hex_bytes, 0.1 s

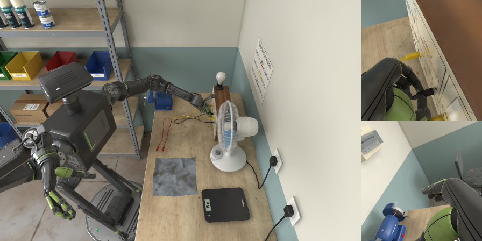R -289 602 313, 87 45 -19, -19 -5 -98, 96, tips 15 -12 123, 21 106 124, 4 106 125, -13 107 122, -28 104 102. L 183 1075 1121, 46 87 -17, 0 -20 -98, 0, tips 18 -36 106, 18 -57 108, 7 -45 63, -10 -43 56, -22 -42 51. Base. Camera 1977, -1 71 71, 100 2 0

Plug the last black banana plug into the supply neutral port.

8008008008008008000008008008008008008008008008008008008008008008008018057FE800800800FFF80C81A8008007D9800800800800800800800800800800800800800
